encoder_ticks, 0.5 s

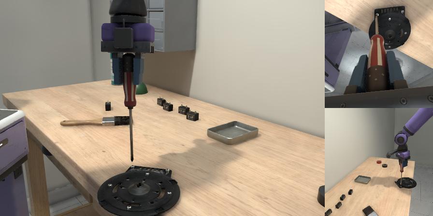R joints 4 23 32 120 -28 46 -43, 693 91 210, 1 -15 -99, 100 -1 1, 27. Camera 836 -494 331, -12 95 -29, 99 13 1
2094,2315,2408,3415,1728,2577,1560,27

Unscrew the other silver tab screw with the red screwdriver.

2015,2312,2289,3389,1909,2607,2068,18
